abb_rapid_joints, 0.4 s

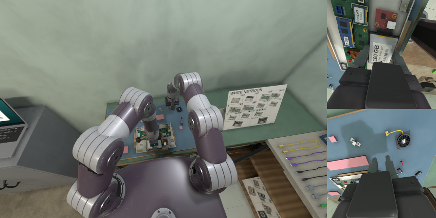R joints -4 58 15 71 0 36 4, 546 -159 81, 0 0 -100, 0 -100 0, 25. L joints -37 38 39 98 0 5 -54, 316 0 43, 0 0 -100, -100 1 0, 69. Torso joints 825. Base. Camera 15 -13 850, 57 -9 -81, -16 -99 0
T_ROB_R: MoveAbsJ [-3.6,58.2,15.1,70.6,-0.1,35.9,3.5], vmax, fine, tool0;
T_ROB_R: g_MoveTo 24.7;
T_ROB_L: MoveAbsJ [-36.5,38.3,38.8,98.5,0.1,4.5,-54.3], vmax, fine, tool0;
T_ROB_L: g_MoveTo 69.1;
Set_torso [824.6];
Set_base [0.0,0.0,0.0];

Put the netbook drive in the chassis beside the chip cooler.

T_ROB_L: MoveAbsJ [-36.5,39.5,39.0,97.6,0.1,3.9,-54.3], vmax, fine, tool0;
T_ROB_L: g_MoveTo 55.9;
Set_base [0.1,-0.1,0.0];
